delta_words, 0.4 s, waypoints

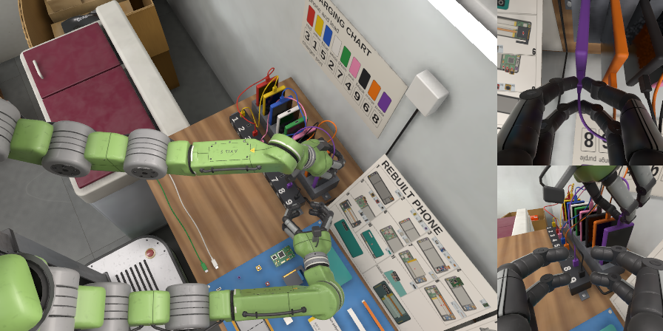R 132 1010 341, -10 25 96, 100 0 10, 23, tips 18 -20 130, 18 20 130, -18 20 130, -18 -19 130. L 215 978 461, 61 74 29, -48 6 87, 1, tips 18 8 145, 18 -9 145, -18 -4 146, -18 5 146. Base. Camera 1172, -1 91 42, 100 2 0

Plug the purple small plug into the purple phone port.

R near 4 tipaway 1 open 1t500500500i500501500m500500500r500500500 L left 1 down 6 tipleft 1 close 1t500489494i500520489m500520486r500481487 B500500500
